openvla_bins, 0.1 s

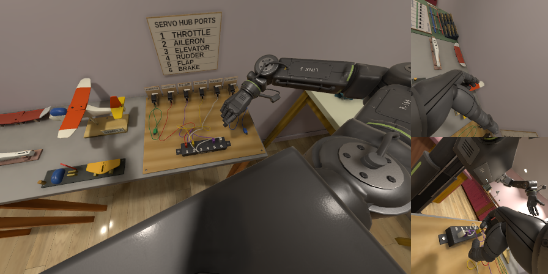R 79 -47 483, -36 60 71, -58 45 -68, 15, tips 14 20 90, 14 59 91, 5 37 63, -8 34 55, -18 33 50. L -366 -121 216, 33 -67 67, 88 -4 -48, 81, tips 13 10 103, 18 -89 104, 3 -89 105, -11 -90 102, -24 -88 86. Base. Head -26 60. Camera 489, 0 -49 -87

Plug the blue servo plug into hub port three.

136 126 131 122 141 130 39 128 129 128 128 127 128 128 128 128 128 128 128 128 128 128 128 128 128 128 128 128 255 128 128 128 128 128 128 128 128 128 128 128 128 128 128 128 128 128 128 128 128
